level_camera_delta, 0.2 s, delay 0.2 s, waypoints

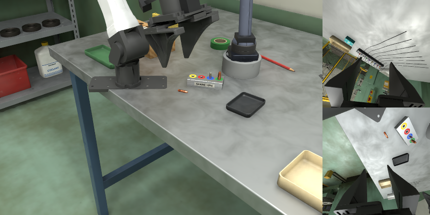R 23 259 588, 23 95 -21, 79 -6 62, 57. L 546 272 426, -38 79 -48, 91 22 -35, 75. Camera 378, -1 54 84, 100 2 0

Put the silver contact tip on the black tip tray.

R539508546495469508481
